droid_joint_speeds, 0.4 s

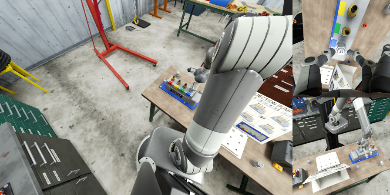R joints -23 23 -30 111 -1 58 -22, 554 -13 195, 0 0 -100, 99 -13 0, 36, tips 0 -31 176, 30 123 159, 0 29 178, -30 125 157. Torso joints 818. Base. Camera 2 179 820, 46 17 -87, 35 -94 0

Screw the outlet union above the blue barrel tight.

[0.26, -0.04, 0.32, 0.01, -0.14, -0.06, -1.21, 0.76, 0.000, 0.000, 0.000, 0.000, 0.002, -0.002, 0.000, 0.000, 0.000, 0.000, 0.000, 0.000, 0.000, 0.000, 0.000, 0.000]
